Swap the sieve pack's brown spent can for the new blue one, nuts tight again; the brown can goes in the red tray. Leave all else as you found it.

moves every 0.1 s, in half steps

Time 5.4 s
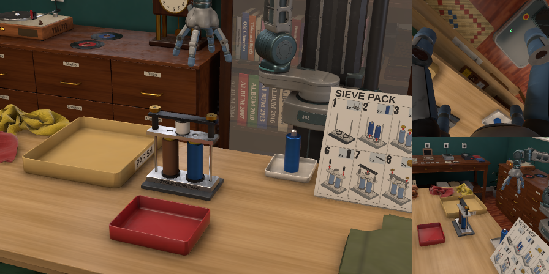C523 R497627731500600500593500463160t500407658i593500658m500593658r407500658e562562763

hold
R500494500
R500480500e500482500
R500464500e500464500
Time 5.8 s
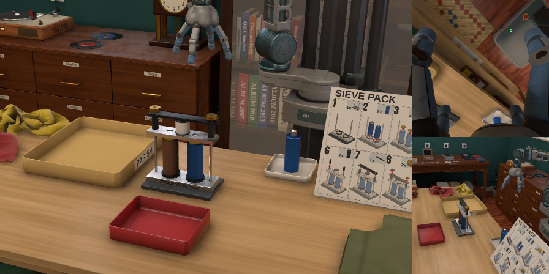C523 R497624731500600500593500463160t500407658i593500658m500593658r407500658e562560763

R500456500e500456500
R500454500e500458500
R500460500e500458500
R500474500e500464500
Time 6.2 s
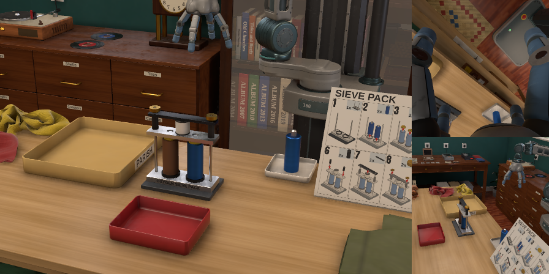C523 R497615731500600500593500463160t500407658i593500658m500593658r407500658e562551763

hold
hold
hold
hold
hold
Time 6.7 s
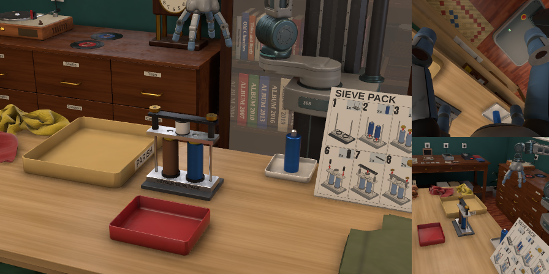C523 R497614732500600500593500463160t500407658i593500658m500593658r407500658e562549763

B503500498
B513500490
B528499479
B541499468
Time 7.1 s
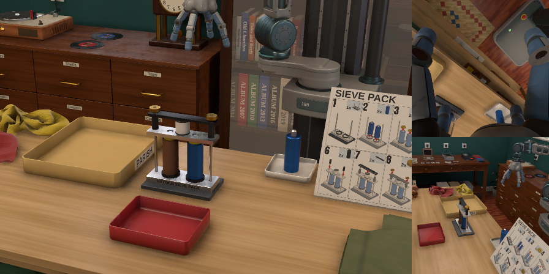C523 R494614730500600500592500460160t500407658i593500658m500593658r407500658e560549759

B548498464
R500500500 B549498462
B544499467
B533499477
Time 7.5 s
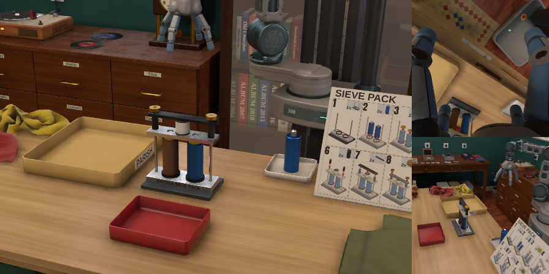C523 R482614723500600500587500450160t500407658i593500658m500593658r407500658e551549745

B518500487
hold
hold
hold
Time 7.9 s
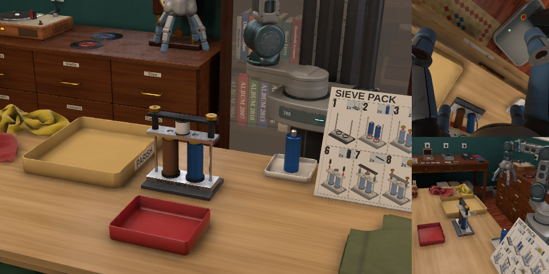C523 R480614722500600500586500448160t500407658i593500658m500593658r407500658e549549742

hold
hold
hold
hold
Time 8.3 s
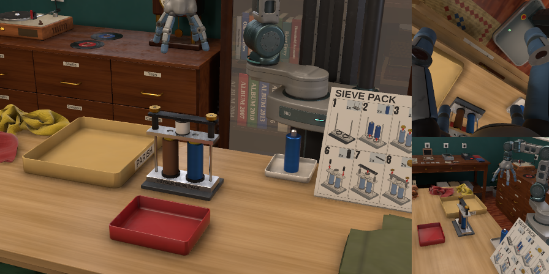C523 R480614722500600500586500448160t500407658i593500658m500593658r407500658e549549742

R500500497500502500500t500501500i499500500m500499500r501500500
R503500485500510500500t500512500i488500500m500488500r512500500
R509502467500524500500
R514504434500548500500t500511499i489500499m500489499r511500499
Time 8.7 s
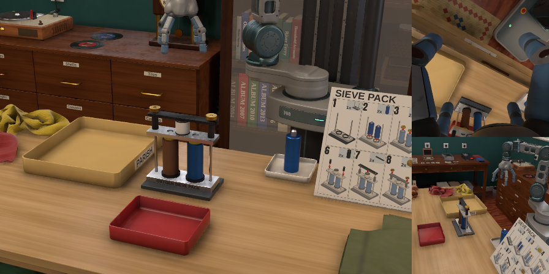C523 R481615717500600500578500437146t500418658i583500658m500583658r417500658e549549741

R519508406500572500500t500510499i490500499m500490499r510500499
R524508385500590500500t500512500i489500500m500489500r511500500
R526508376500602500500t500513500i488500500m500488500r512500500
R524508378500610500500t500513500i488500500m500488500r512500500
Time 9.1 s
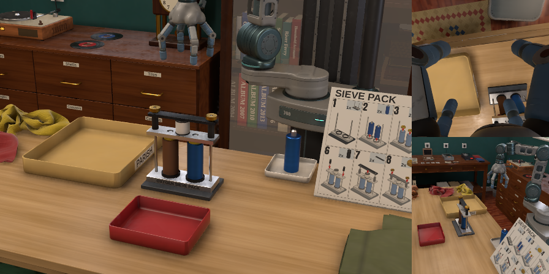C523 R486616692499600501519501402120t500432657i571500658m500571658r429500658e547549733

R524510382498614499500t500512500i488500500m500488500r512500500
R525508388497614500500t500512500i488500500m500488500r512500500
R525508395497614500500t500512500i488500500m500488500r512500500e484500442
R521508400498614499500t500512500i488500500m500488500r512500500
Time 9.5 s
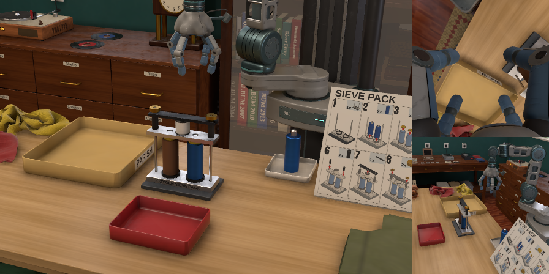C523 R492618668500600501437500422091t500447657i557500658m500557658r443500658e544549719

R518506408498614499500t500512500i488500500m500488500r512500500
R517506409497616500500t500512500i488500500m500488500r512500500
R519506413499616502500t500512500i488500500m500488500r512500500
R518506415500614500500t500512500i488500500m500488500r512500500
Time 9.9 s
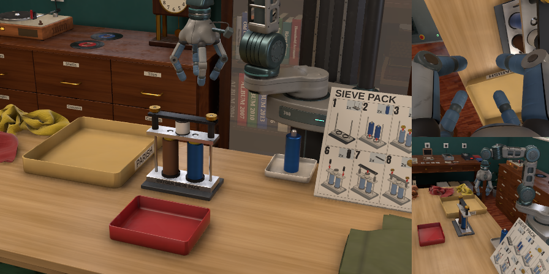C523 R495620648500600501400500497062t500462657i543500658m500543658r457500658e542549704

R517506417500614500500t500507500i488500500m500487500r513500500
R518506418499614502500t500505500i489500500m500489500r511500500e498504440
R518506418499616502500t500503500i494500500m500494500r506500500
R517506419499616502500t500503500i496500499m500496499r504500499
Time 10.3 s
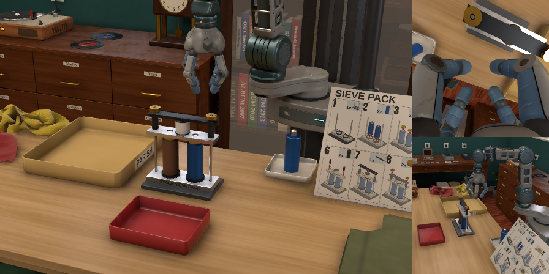C523 R499621630500600501433500575044t500469657i532500658m500532658r468500658e542550689

R517506417499614502500t500510497i486500495m500486495r514500495
R517504419499606502500t500501500i499500500m500499500r501500500
R517504427499596502500i501500501
R512504445499572502500
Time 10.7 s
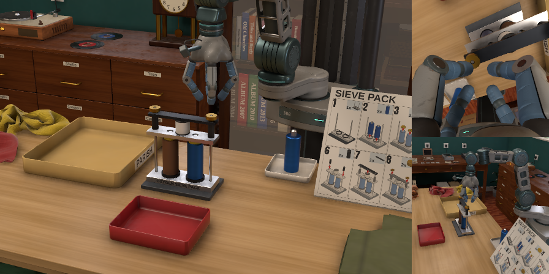C523 R503622614500600501503499600038t500471657i529500657m500529657r471500657e543552674

R508504464499544502500t500498501
R503502485497520500500t500499500
R501500496
hold
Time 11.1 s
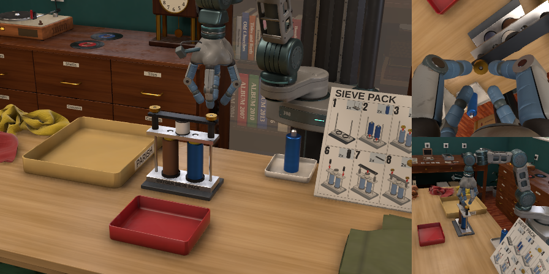C523 R503622610500600500517500599041t500470657i530500657m500530657r470500657e543553670

hold
R499514502
R499528502
R499538502
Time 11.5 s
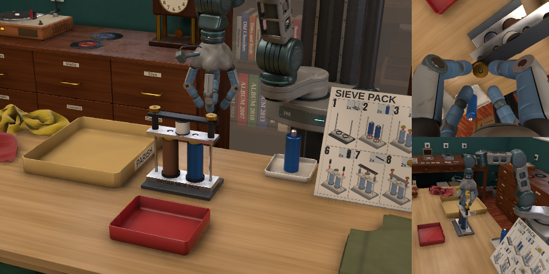C523 R503626610500600500516500599042t500470657i530500658m500530657r470500657e543553670

R500540500
R500534500
R500524500
R500512500
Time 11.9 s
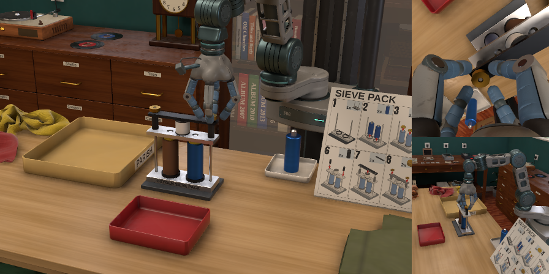C523 R503633610500600500516500599042t500470657i530500658m500530657r470500657e542553669

hold
hold
R499500502502498501500t500506500i495500500m500495500r505500500
Rt500510500
R498500499500496500500t500505500i495500500m500495500r505500500
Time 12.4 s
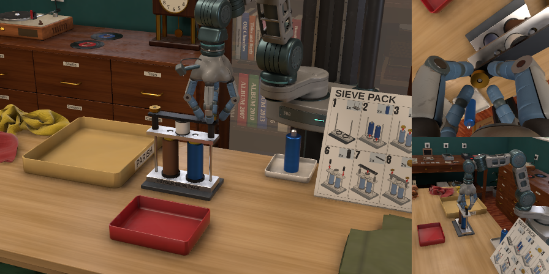C523 R503633611500600501515500599034t500475657i527500658m500527658r473500658e542554669

R498500499500494500500t500505500i495500500m500495500r505500500
R500500500500494500500t500499500i495500500m500495500r505500500
R500500500500486500500t500503499i495500498m500495498r505500498
R500500500500450500500t500510495i486500493m500486493r514500493e489500509
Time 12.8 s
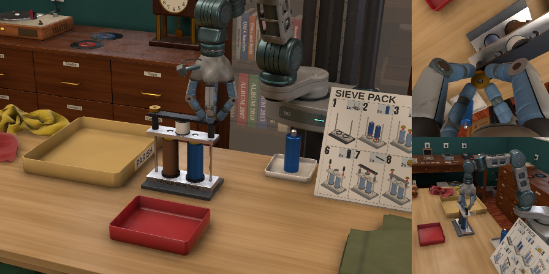C523 R503633610500600500509500600027t500477657i522500658m500523658r477500658e542554669

R500498500500410500500t500514493i481500489m500481489r519500489
R499498502500390500500t500514493i480500489m500480489r520500489
R499498502500386500500t500516491i476500486m500476486r524500486
R499496502500386500500t500520489i471500482m500471482r529500482
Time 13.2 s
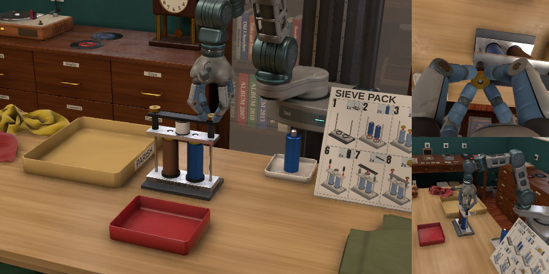C523 R503634610499600500438499579022t500480656i520500656m500521656r479500656e539554671

R499496502500386500500t500522487i468500478m500467478r532500478
R499496502500386500500i467500477m500467477r533500477
R499496502501386498500t500522487r533500478
R500496500501388498500t500523487i466500477m500466477
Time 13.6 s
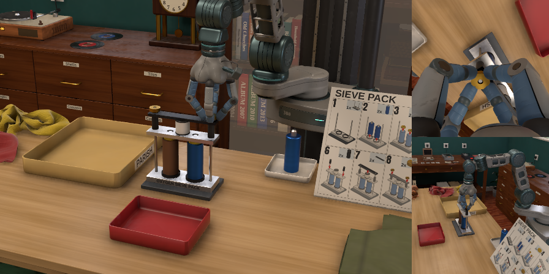C523 R503634610499600500400499505021t500480656i520500656m500520656r480500656e537554672

R500496500500388500500t500523486i466500476m500466476r534500476
R500496500500386500500e486506510
R500496500500386500500
R499496502500386500500
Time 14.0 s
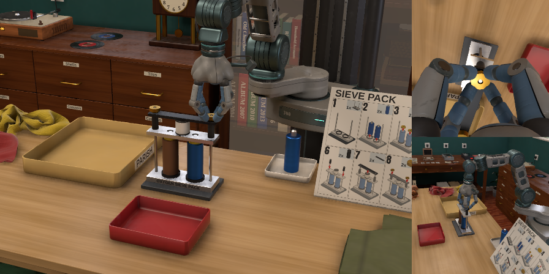C523 R503634610499600500431500428021t500480656i520500656m500520656r480500656e535555674

R500496500500386500500
R500496500501388498500t500524485i465500475m500465475r535500475
R500496500500388500500
R500496500500386500500
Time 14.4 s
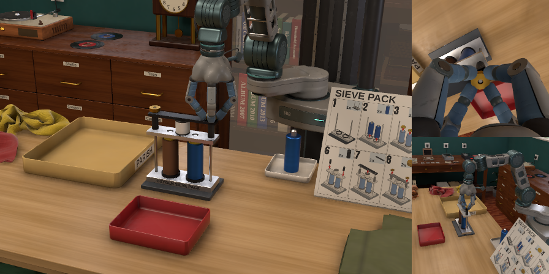C523 R503634611500600500497500400021t500480656i520500656m500520656r480500656e533556675

R500496500502386501500
R500496500502386501500
R500496500500386500500
R500496500500386500500
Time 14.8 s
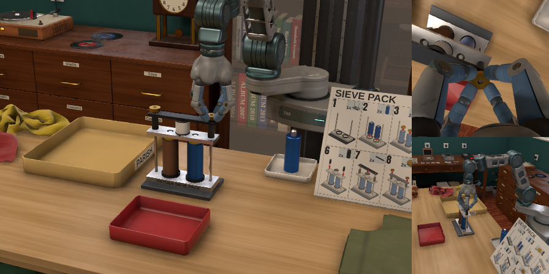C523 R503634610500600500581500441021t500480656i520500656m500520656r480500656e532557675

R500496500500388500500
R500496500500388500500
R500496500499386502500
R500496500499386502500
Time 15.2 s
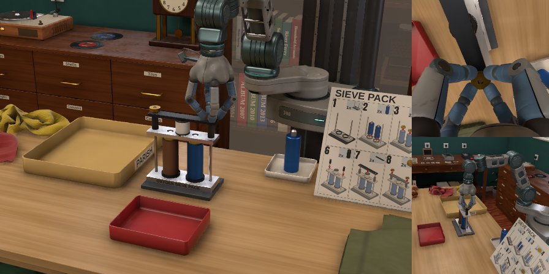C523 R503633610500600500598500522021t500480655i520500656m500520656r480500656e531558676

R500496500500394500500e494508505
R500496500500434500500
hold
hold
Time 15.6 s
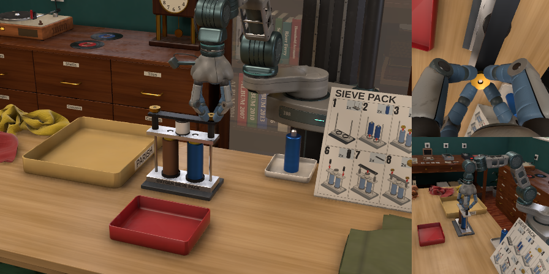C523 R503633610500600500575500567021t500480655i520500656m500520656r480500656e530559676

R500496500500500500500
hold
Rt500519490i472501482m500472482r528501483
R500496500499502502500t500506497i490500495m500490495r510500495
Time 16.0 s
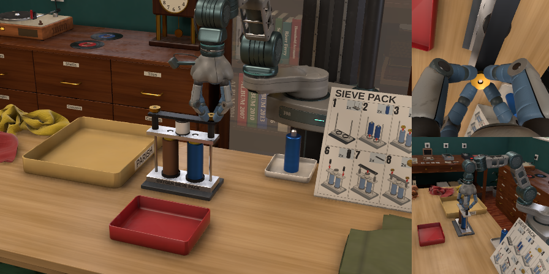C523 R503633610500600500575500566021t500480656i520500656m500520656r480500656e530559676

R500496500499504502500t500499500i501500500m500501500r499500500
R500494500500508500500t500497500i503500500m500503500r497500500
R500494500500520500500t500495500i505500500m500505500r495500500
R502494501500556500500t500493500i507500500m500507500r493500500
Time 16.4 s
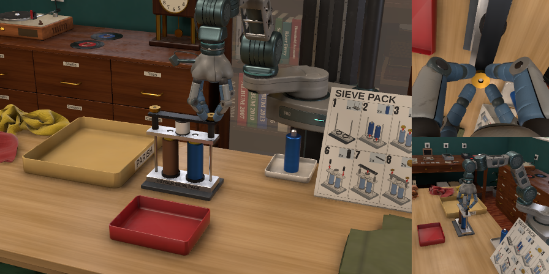C523 R503632610499600500583500556030t500476656i524500656m500525656r476500656e531559677

R502498501500592500500t500493501i507500501m500507501r493500501
R500500500500608500500m500504501
R500500500500612500500t500498501m500502501
R499500502500612500500t500499501
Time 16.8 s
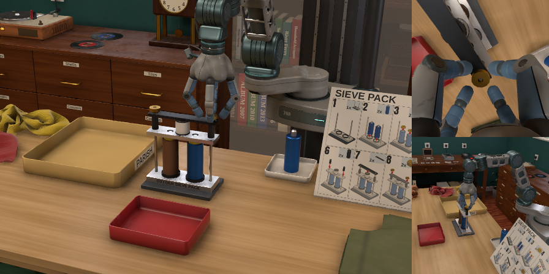C523 R503632610499600500598501479041t500470657i530500657m500530657r470500657e532558676

R500500500500612500500
R500500500500612500500
R500500500500612500500e500500500
R500500500500612500500
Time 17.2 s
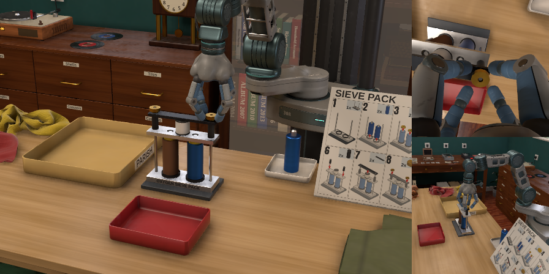C523 R503632610499600500549501413042t500470658i530500657m500530657r470500657e533557675

R499500502498612499500
R500500500498612499500
R500500500500612500500
R500498500500612500500
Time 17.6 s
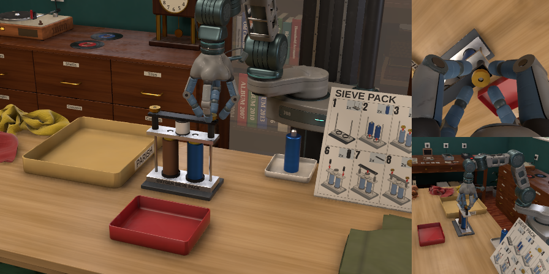C523 R503632611500600500477500403042t500470658i530500657m500530657r470500657e534556675

R500500500500612500500
R500500500500612500500
R500500500500612500500
R500498500498612499500
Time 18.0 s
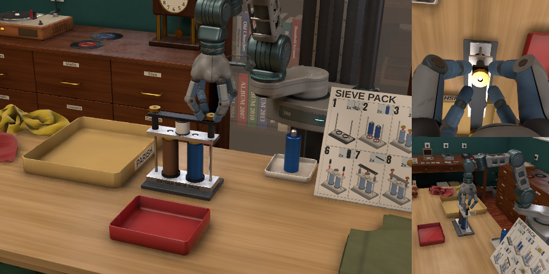C523 R503632610500600500408500462042t500470658i530500657m500530657r470500657e536555673

R500500500498612499500
R500500500500612500500e507498497
R500500500500612500500
R500498500500612500500
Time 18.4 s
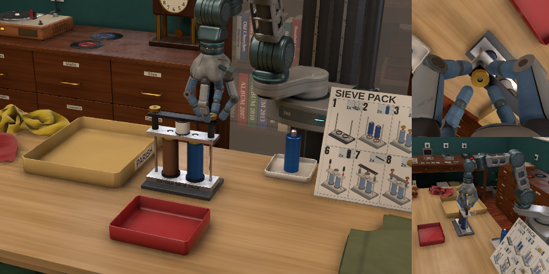C523 R503632611500600500410500544042t500470658i530500657m500530657r470500657e538554672

R500500500500612500500
R502502501500612500500
R500502500499612502500
R500502500500612503500e509498494
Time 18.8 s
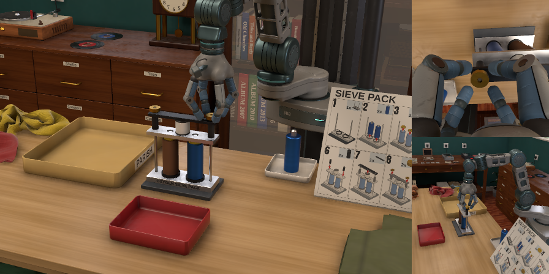C523 R503632610500600500473500596042t500470658i530500657m500530657r470500657e541554671

R500504500500606500500
R500502500500566500500
R500500500500522500500
hold
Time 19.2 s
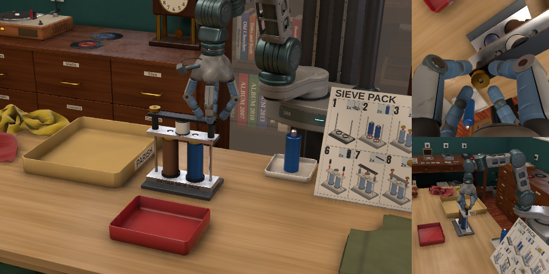C523 R503633610500600500513500599042t500470658i530500657m500530657r470500657e542553670

hold
R500500500500498500500t500505500i495500500m500494500r505500500
R502500501500496500500i491500500m500490500r510500500
R500500500500494500500t500505500i494500500m500495500
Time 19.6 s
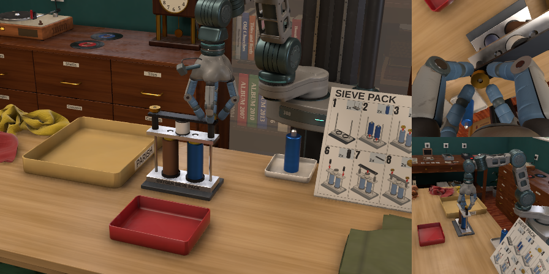C523 R503633611500600500511500599032t500474658i525500657m500524658r475500657e542553670

R500500500500494500500t500505500i496500500m500495500r504500500
R500500500500494500500t500501500i501500500m500499500
R500500500500488500500t500507497i489500496m500488495r511500495
R500500500500450500500t500514492i478500488m500477487r523500487
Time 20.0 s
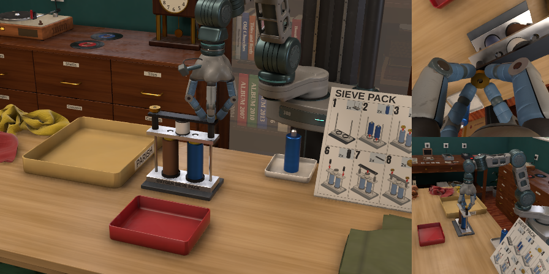C523 R503633611500600500500500600024t500478657i521500656m500521657r479500657e541553670

R500500500500408500500t500511494i482500491m500481490r519500490
R500498500500390500500t500512493i479500488m500478488r521500488
R500498500500388500500t500516491i473500484m500472483r528500483
R500498500500388500500t500521488i467500478m500466477r534500477
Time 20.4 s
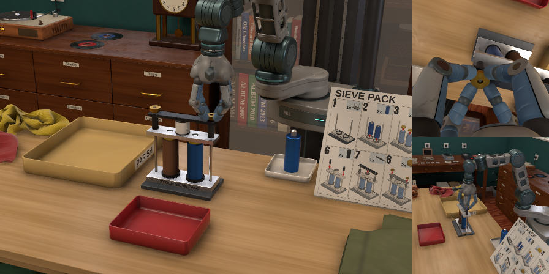C523 R503633611499600500428500569022t500479655i520500656m500520656r480500656e539554671

R500496500500386500500t500524486i463500473m500462472r538500473
R500496500501386498500t500525485i461500471m500461470r539500471
R500496500501388498500
R500496500500388500500
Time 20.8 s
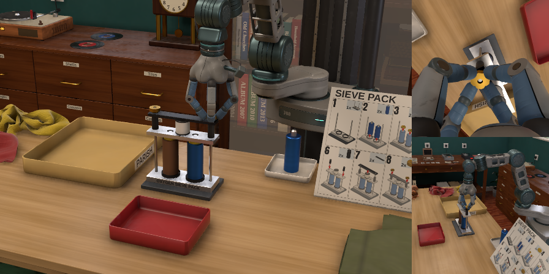C523 R503633610500600500400500492021t500479655i520500656m500519656r480500656e537554672

R500496500500386500500r539500470e485506511
R500496500500386500500
R499496502501388498500
R500496500501388498500
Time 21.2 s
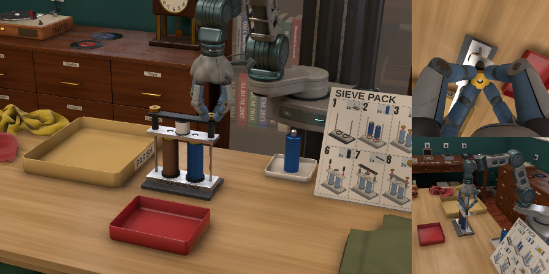C523 R503633610500600500432500426021t500479655i520500656m500519656r480500656e535556674

R499496502500388500500
R500496503500388500500
R499496502500388500500
R499496502500386500500
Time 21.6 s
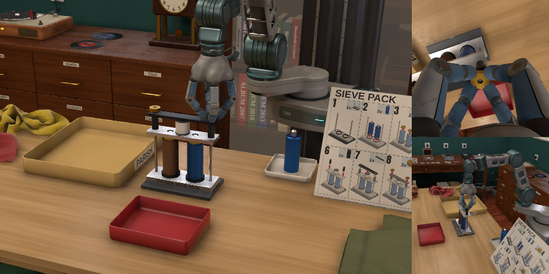C523 R503633610500600500521500402021t500480655i520500656m500519656r480500656e533556675

R499496502500388500500
R499496502502388501500
R499496502502388501500
R499496502500388500500
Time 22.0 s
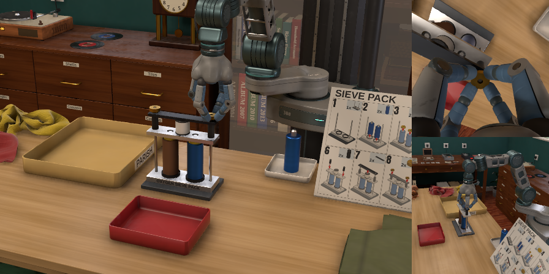C523 R503633610500600500587500451021t500480655i520500656m500519656r480500656e532557675

R499496502500388500500
R499496502500386500500
R499496502499386502500
R499496502499388502500e493508507
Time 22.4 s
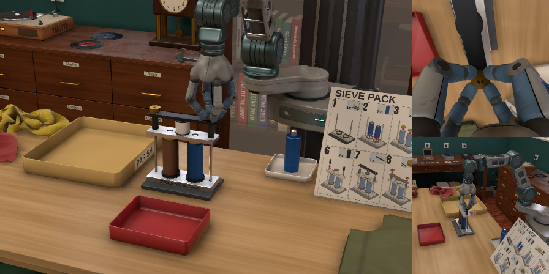C523 R503633610500600500594500534021t500480655i520500656m500519656r480500656e531558676

R499496502500396500500
R497496500500434500500
hold
hold
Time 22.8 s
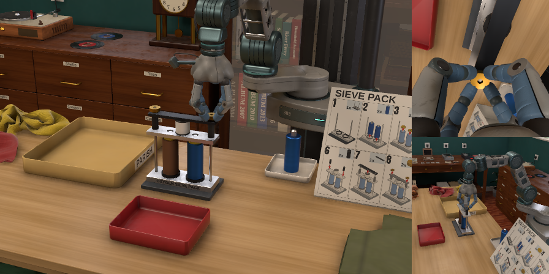C523 R503633611500600501574500568021t500480655i520500656m500519656r480500656e530559677

hold
Rt500513494i478500488m500478488r522500488
R500496500500506500500t500499500i501500500m500499500r501500500
R500496500500510500500t500498500i502500500m500502500r498500500
R498494499499520502500t500496500i504500500m500504500r496500500
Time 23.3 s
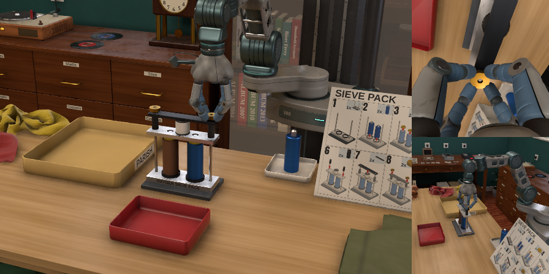C523 R503633611500600501576500565025t500477656i522500656m500521657r478500657e530559677

R499494502499556502500t500494500i506500500m500508499r493500499
R500496500500592500500t500493501i507500501m500509500r492500500
R500500500500608500500i506500501
R501500498500612500500t500497501m500503501r497500501
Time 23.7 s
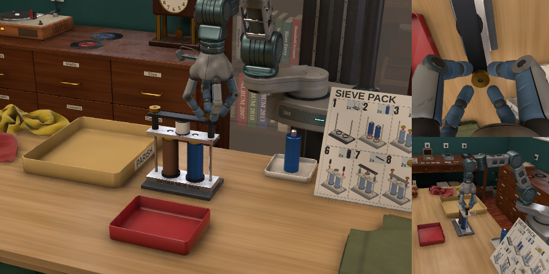C523 R503632611500600500599500512040t500471656i528500657m500530657r470500657e531558676

R502500501500612500500r499500501
R502500501500612500500t500499501
R501500498500612500500i501500500
R500500500500612500500
